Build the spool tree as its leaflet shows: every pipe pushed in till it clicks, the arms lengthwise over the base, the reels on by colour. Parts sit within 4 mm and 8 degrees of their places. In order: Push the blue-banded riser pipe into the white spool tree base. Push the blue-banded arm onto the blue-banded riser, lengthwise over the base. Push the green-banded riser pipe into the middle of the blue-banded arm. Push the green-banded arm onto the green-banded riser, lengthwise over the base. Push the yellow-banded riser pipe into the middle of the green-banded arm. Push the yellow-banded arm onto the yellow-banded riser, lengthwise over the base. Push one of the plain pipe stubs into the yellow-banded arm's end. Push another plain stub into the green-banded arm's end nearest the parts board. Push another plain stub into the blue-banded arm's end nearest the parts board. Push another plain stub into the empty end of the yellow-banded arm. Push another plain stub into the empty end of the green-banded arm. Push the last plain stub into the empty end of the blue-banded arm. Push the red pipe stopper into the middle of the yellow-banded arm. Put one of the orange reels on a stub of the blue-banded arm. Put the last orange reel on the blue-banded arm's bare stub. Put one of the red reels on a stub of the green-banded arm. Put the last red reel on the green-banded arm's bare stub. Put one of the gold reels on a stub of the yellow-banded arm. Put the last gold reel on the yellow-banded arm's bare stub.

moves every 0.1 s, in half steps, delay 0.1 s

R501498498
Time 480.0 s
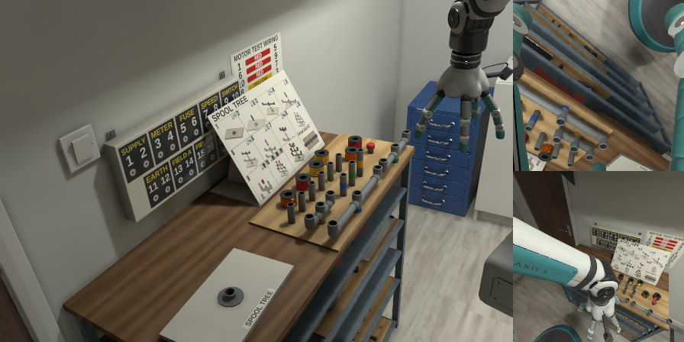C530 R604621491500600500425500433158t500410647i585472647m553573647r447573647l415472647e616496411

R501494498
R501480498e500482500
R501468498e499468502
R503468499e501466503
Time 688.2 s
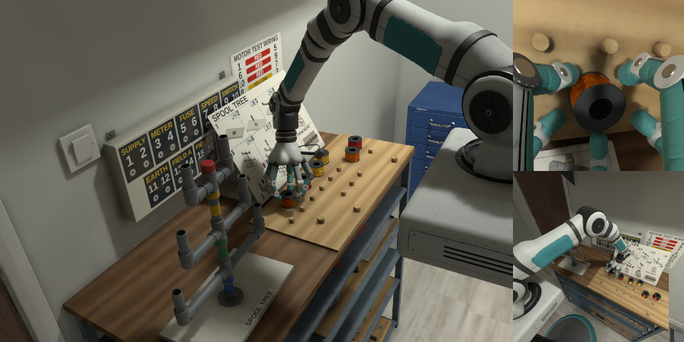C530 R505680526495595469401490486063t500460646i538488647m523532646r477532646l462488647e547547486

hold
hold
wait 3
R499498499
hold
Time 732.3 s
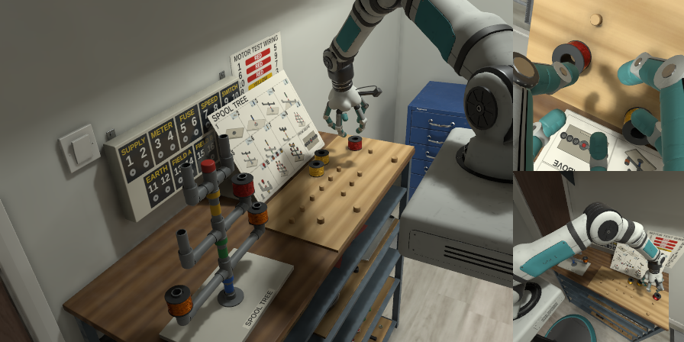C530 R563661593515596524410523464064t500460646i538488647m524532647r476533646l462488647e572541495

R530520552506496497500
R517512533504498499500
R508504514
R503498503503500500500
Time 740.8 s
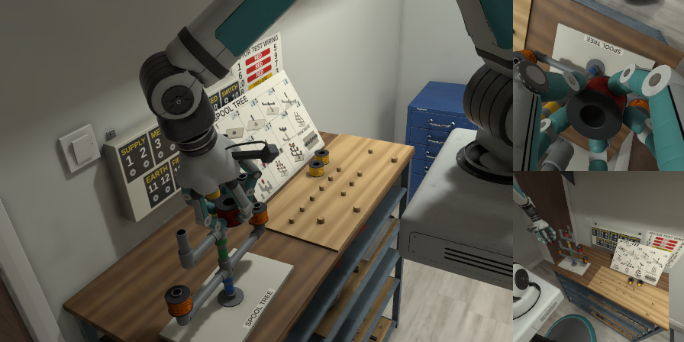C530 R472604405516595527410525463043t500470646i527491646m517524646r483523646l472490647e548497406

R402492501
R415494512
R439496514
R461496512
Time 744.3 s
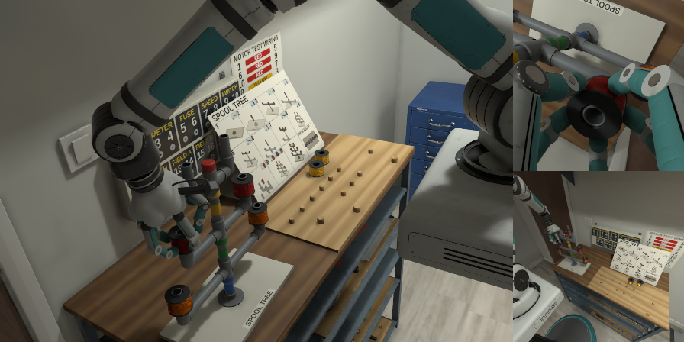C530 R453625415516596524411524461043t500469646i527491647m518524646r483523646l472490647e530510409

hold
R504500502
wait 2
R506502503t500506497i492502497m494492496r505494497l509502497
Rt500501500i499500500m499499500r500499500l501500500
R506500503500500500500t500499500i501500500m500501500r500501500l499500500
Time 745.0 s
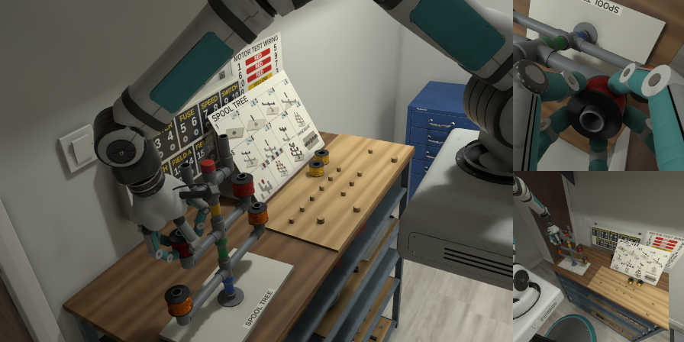C530 R453625415515596524411524461044t500469646i527491647m518524647r483524646l471490647e530510409

Rr500501500
Rt500499500i500499500m500500499r500501500l499500500
Rt500499500i501499500m500500499r499501500l499499500
R504500502t500496500i503498500m502503500r497503500l496498500
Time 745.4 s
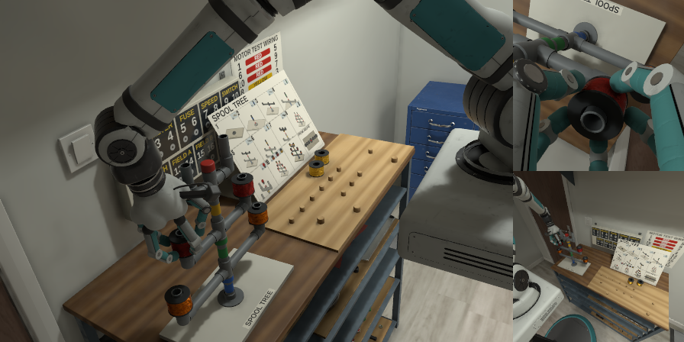C530 R453626415515596524411524461048t500468646i529490647m519526646r482525647l470490647e530510409

Rt500497500i504499500m502503500
Rt500499500i503499500
R503498500i501500500l499500500
Rr500500499
Ri502500500r500501500l499500500
Rt500499500
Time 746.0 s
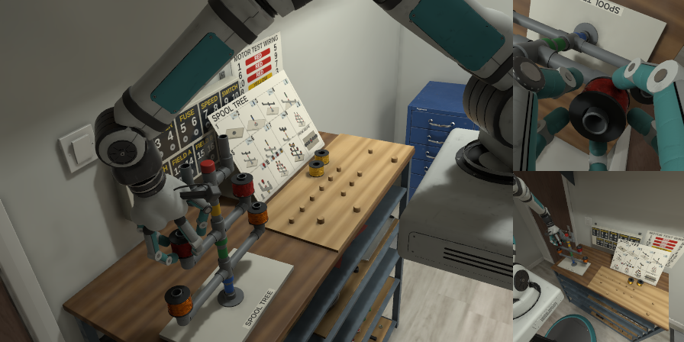C530 R453626415515596524411524461054t500465646i534489647m521528646r479528646l466488647e530510409

hold
hold
R503482500t500497500i503499499m501503500r498503500l498500499
R503464500t500495500i504499499m502504500r497504500l496499499
R504442499t500496500
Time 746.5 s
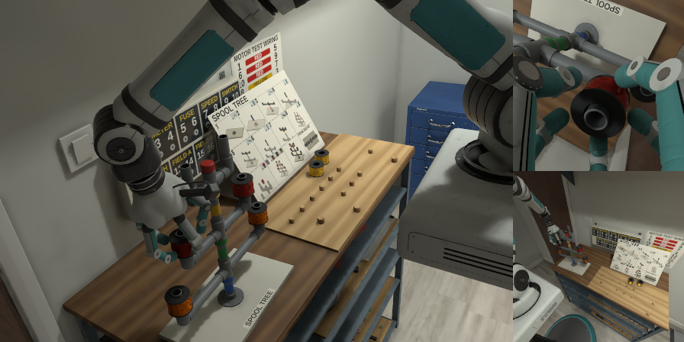C530 R453622415515596524411524461059t500462646i536488646m522530646r478531646l464488646e531509409

R504430496
R505438479
R508456462500498500500
R524474453501496501500
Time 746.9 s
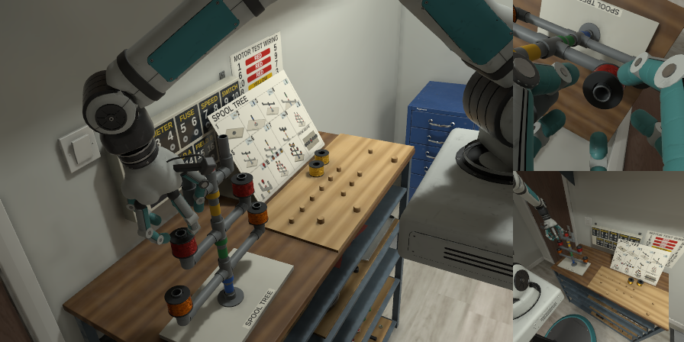C530 R454610410515596524411524460064t500460646i538488646m523532646r477532646l462487646e536505407

R545486455500496503500
R575494463499494501500
R598496473499494501500
R609500488500494503500
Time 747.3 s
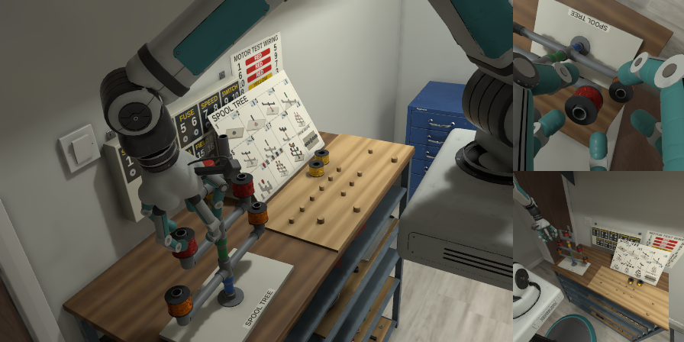C530 R469608402512596524413522457064t500460646i538488646m523532646r476533646l462487646e548497405

R612504505500492503500
R605510527499490501500
R598514548499490501500
R586518568499490501500
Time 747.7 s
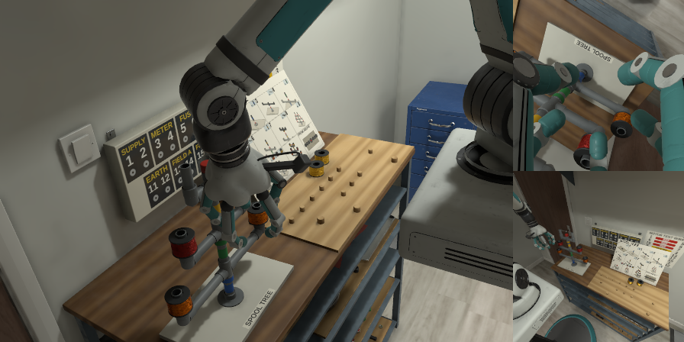C530 R491611407508597525415520450064t500460646i538488646m523532646r476533646l462487646e566488409

R574520581500490503500
R562522590500490503500
R554522595500490503500
R547522599500488503500
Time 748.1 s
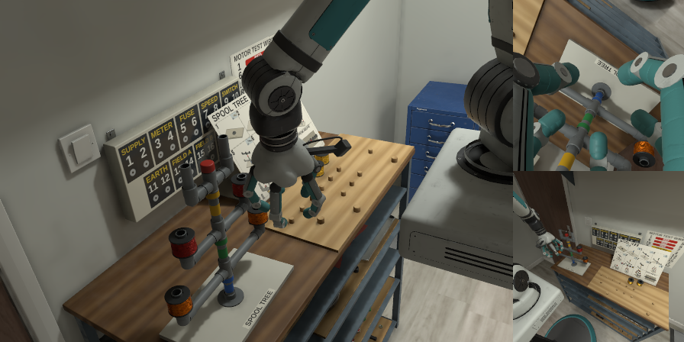C530 R505616426503597524419517444064t500460646i538488646m523532646r476533646l462487646e577485414

R541522602501488504500
R538520604501488504500
R534520606501488504500
R531520606501488504500
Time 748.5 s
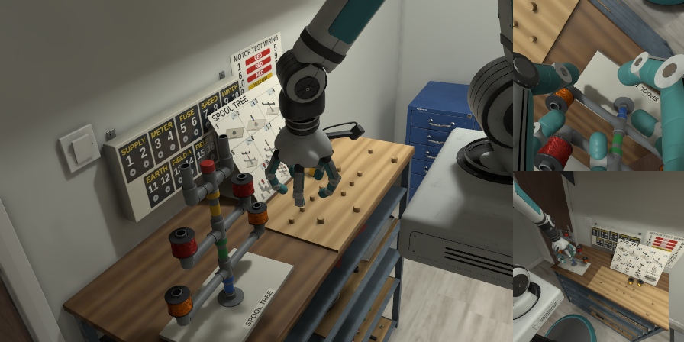C530 R513621449498597524424514436064t500460646i538488646m523532646r476533646l462487646e581485418

R527520607501488504500
R526518610503488503500
R524518610503486503500
R522518611501486504500
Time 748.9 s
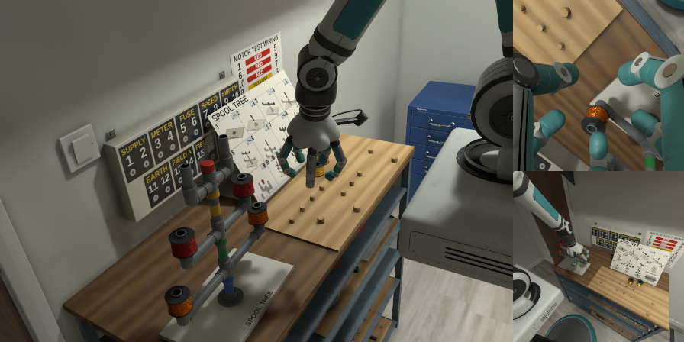C530 R519626475492597523432512428064t500460646i538488646m523532646r476533646l462487646e578486424

R522518611501488504500
R521518610501488504500
R519518611501488504500
R521516612501488504500
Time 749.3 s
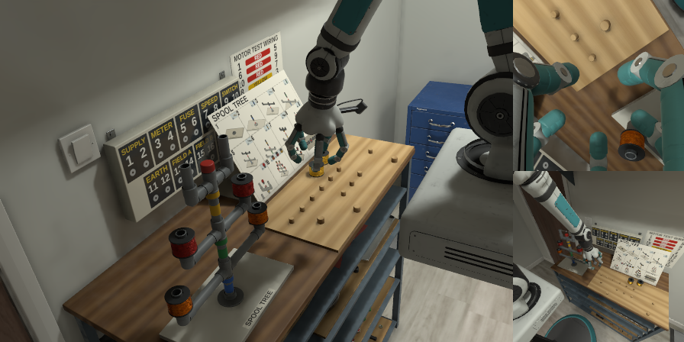C530 R523630495488597522438509422064t500460646i538488646m523532646r476533646l462487646e573489436

R521516612501488504500
R519518611501488504500
R521520610501490504500
R521518610501490504500
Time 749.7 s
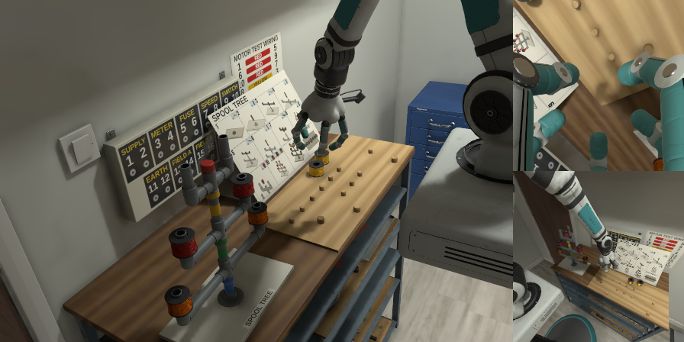C530 R527634520483596520444507417064t500460646i538488646m523532646r476533646l462487646e571495452

R519518608501490504500
R521518607501490501500
R521518607501490501500
R521518607501492504500
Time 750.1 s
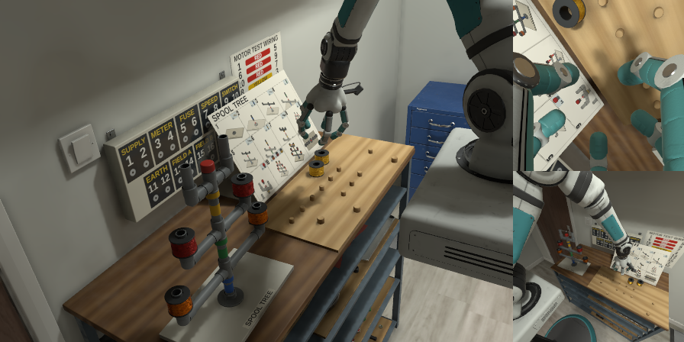C530 R531639544479596518451506413064t500460646i538488646m523532646r476533646l462487646e571505467

R521518607501492504500
R520518605501492504500
R520522602501494501500
R520536597501494501500
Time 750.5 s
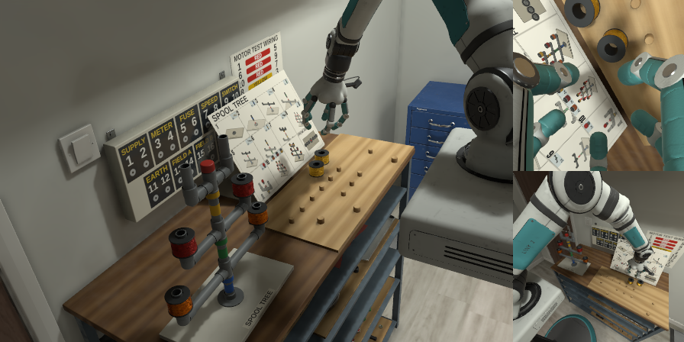C530 R535644567476596517456505410064t500460646i538488646m523532646r476533646l462487646e572518482

R517552585
R512566563501498501500
R507572537
R504558516
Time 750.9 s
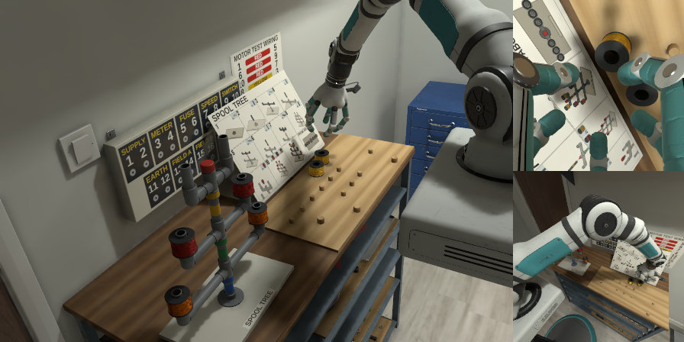C530 R538658582475596515459504409064t500460646i538488646m523532646r476533646l462487646e573536493

R501538501
R500518497
hold
hold
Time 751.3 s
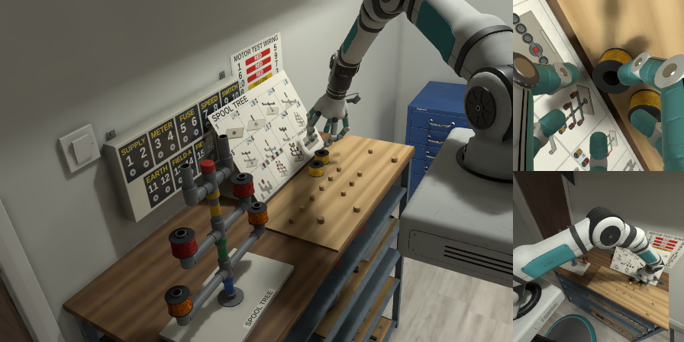C530 R538663583475595516458504409064t500460646i538488646m523532646r476533646l462487646e573540495

hold
hold
R499498496
R497498494
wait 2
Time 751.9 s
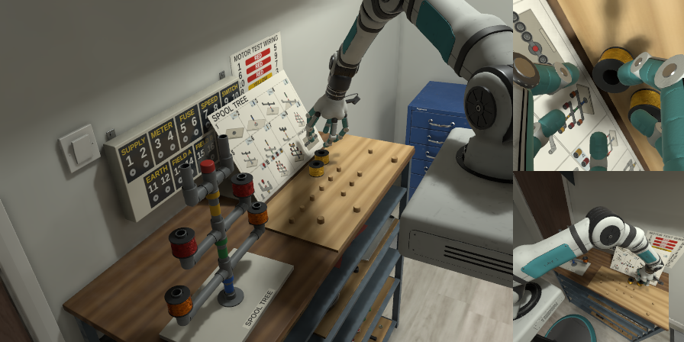C530 R537663583475595516458504409064t500460646i538488646m523532646r476533646l462487646e573540495

hold
R499506496
R499520496
R499536496
R500546497
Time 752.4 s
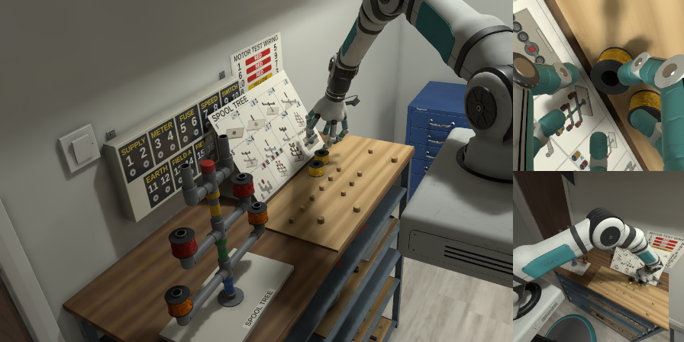C530 R537667582475595516459504409064t500460646i538488646m523532646r476533646l462487646e572543496

R499552496
R500550497
R500538497
R502524496
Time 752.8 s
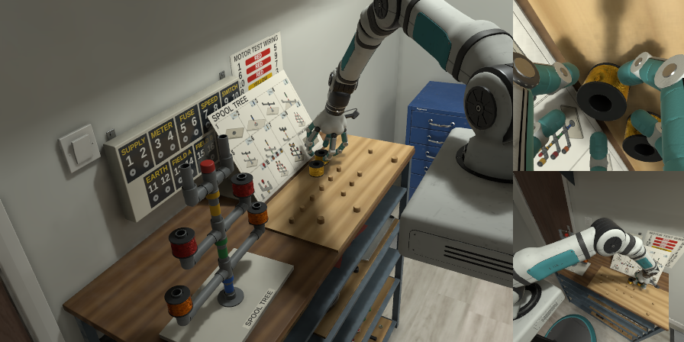C530 R537678582475595516458504409064t500460646i538488646m523532646r476533646l462487646e571551498

R502510496
hold
hold
hold
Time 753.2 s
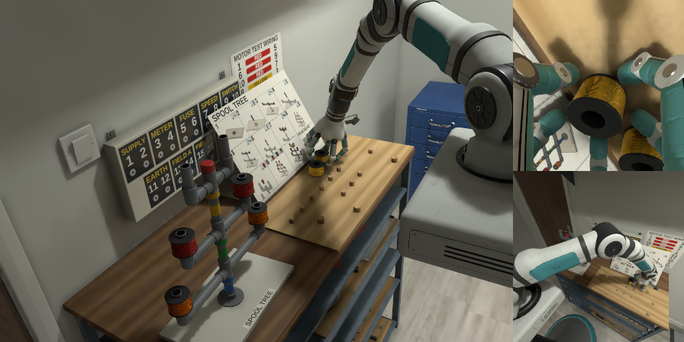C530 R537681582475595516458504409064t500460646i538488646m523532646r476532646l462487646e571552498

Rt500503500i497501500m498497500r502497500l502501500
Rt500504500i496501500m498496500r503496500l504501500
Rt500504500m498496500
Rt500504500i496501500m497496500r503496500l504501500
Rt500504500i496501500m497497500r503496500l504502500
Rt500504500i496502500m497497500r503496500
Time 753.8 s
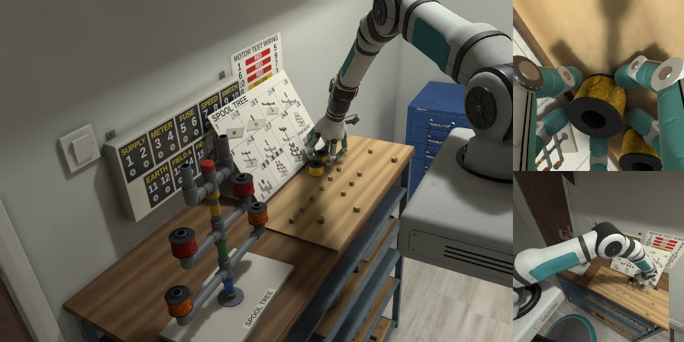C530 R537681582475595516458504409053t500465646i533489646m520528646r480528647l466489646e571552498

Rt500504500i496502500m497496500r503496500l504502500
Rt500504500i496502500r503496500l504501500
Rt500504500i496501500m497496500r500499500
Rt500501500i500499500m500499500r501499500l501500500
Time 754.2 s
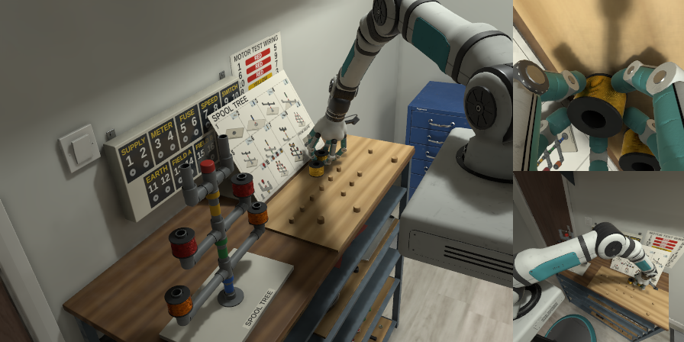C530 R537681582475595516458504409045t500470647i529490646m518525647r482525647l469490647e571552498

Rt500504498i495502498m496494497r504494497l506502498
Rt500508496i489504495m493490494r508489494l512504495
Rt500511495i485505493m490486492r510486492l516505493
Rm491487493
R501488499m491488494r509488494l514505494
R501474499i487505494
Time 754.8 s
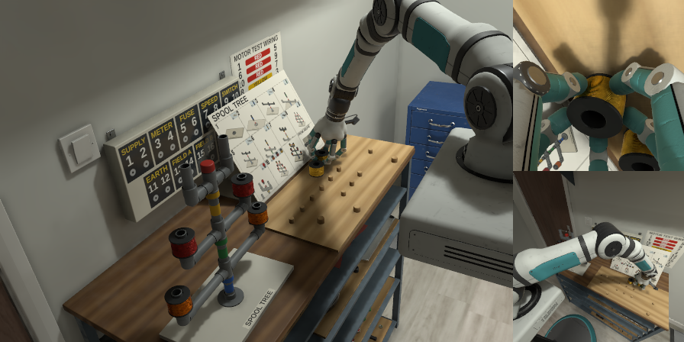C530 R537680582475595516458504409042t500471646i528491646m517524646r483523646l471491646e571552498

R500458497
R499446493500502500500
R496434479
R490424457500504500500
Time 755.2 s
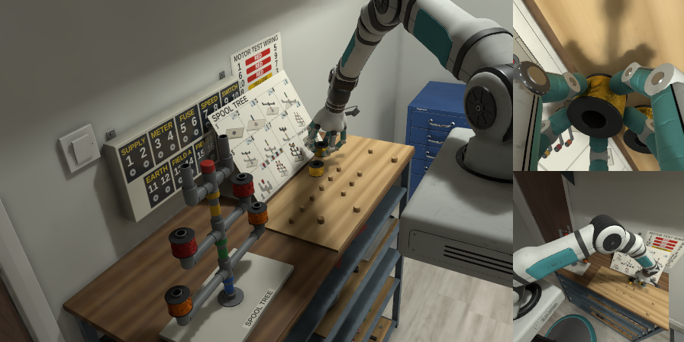C530 R537670581475595517458505410043t500471646i528491646m517524646r483524646l471491646e572542495

R485424434500506500500
R480432417500508500500
R479442407500508500500
R477444406500508500500
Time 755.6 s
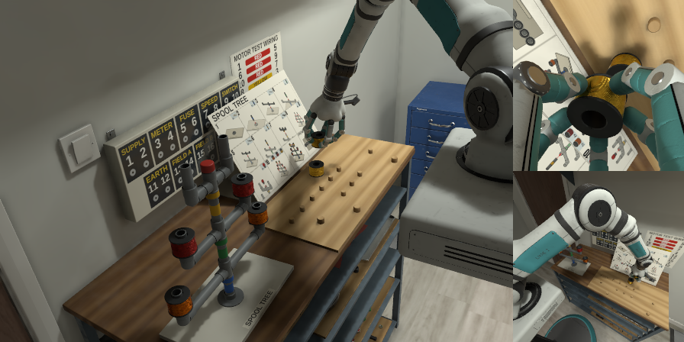C530 R533655564476595519452505412043t500471646i528491646m517524646r483524646l471491646e570522484

R477444406500508500500
R477444406497510500500
R479446405497510500500
R480446406500510500500
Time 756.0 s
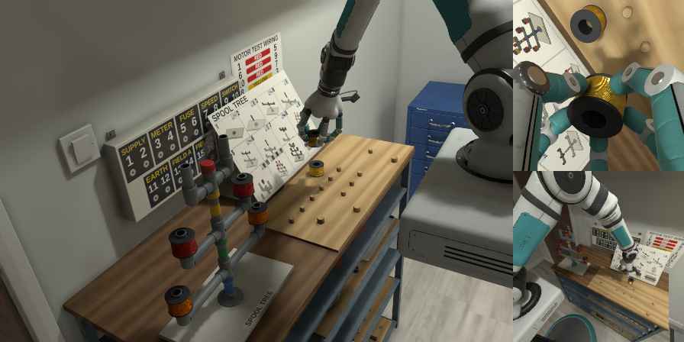C530 R528643544477595520446505416043t500471646i528491646m517524646r483524646l471491646e569507469

R479444407500512500500l514503494
R479444407497512500500
R479446407497510500500
R479446407500510500500
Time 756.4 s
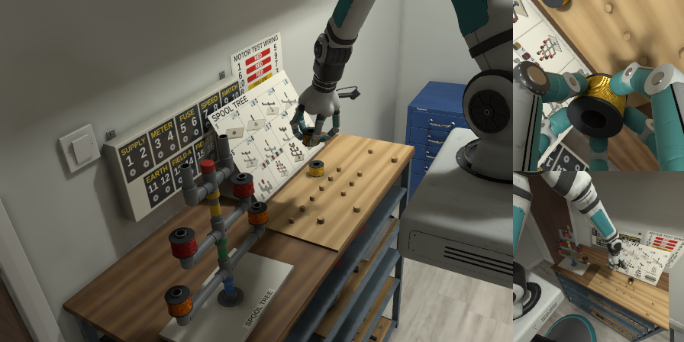C530 R523632523479595522439505421042t500471646i528491646m517524646r483523646l471490646e570495452

R479444407500512500500
R479444407499514501500
R477446409497512500500
R477446409499512499500
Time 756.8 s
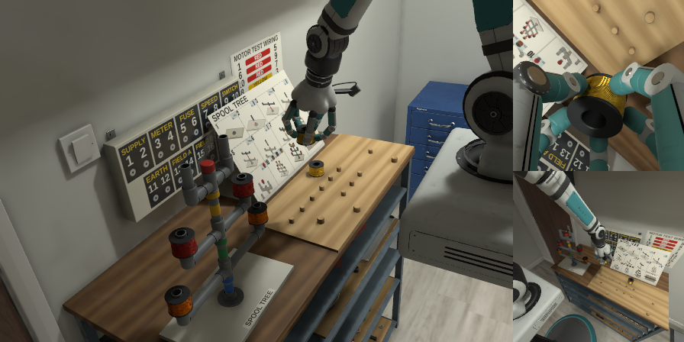C530 R518620503481595524431505427042t500471646i528491646m517524646r483523646l471491646e576488434

R479444410500512500500
R480444409499512501500
R479444407497512500500
R479446407497512500500
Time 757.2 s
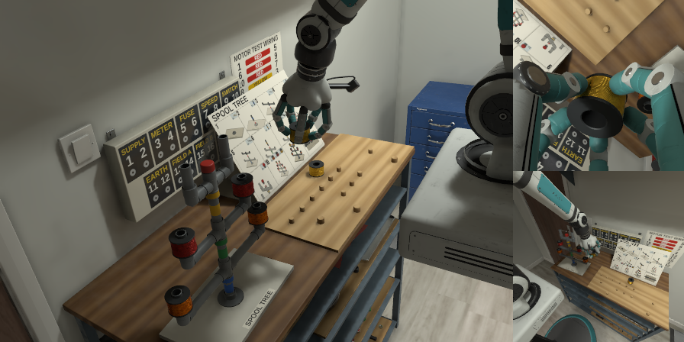C530 R513608483484595526425505434042t500471646i528491646m517524646r483523646l471491646e587484419

R479446410499512501500
R477446412499512501500
R471446411497512500500
R462448413499512499500
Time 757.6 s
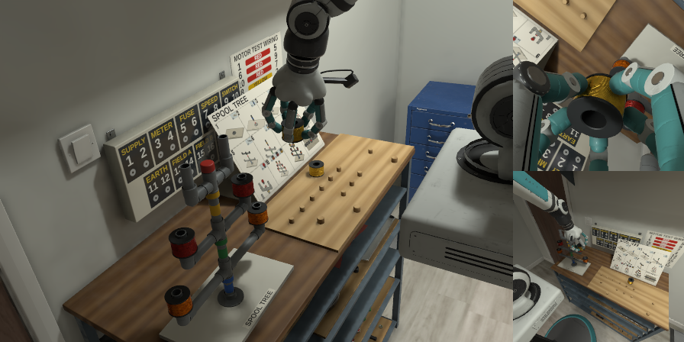C530 R508597463486595528419505442042t500471646i528491646m517524646r483523646l471490646e597484413

R449452416499512499500
R440456422497510500500
R431460427497510500500i487506495r508488495
R424462431497510500500
